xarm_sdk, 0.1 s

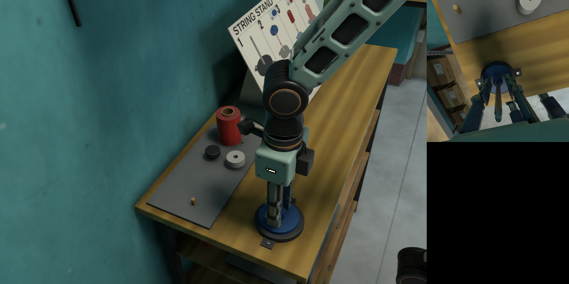R 490 76 42, 1 0 -100, -20 -98 0, 37. Camera 413 554 643, 29 -70 -66, -95 -31 -9
arm.set_servo_cartesian([490.1, 76.1, 42.2, 179.8, -0.5, -11.4])
arm.set_gripper_position(229)

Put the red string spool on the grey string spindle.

arm.set_servo_cartesian([490.1, 76.1, 59.2, 179.9, -0.5, -11.4])
arm.set_gripper_position(475)
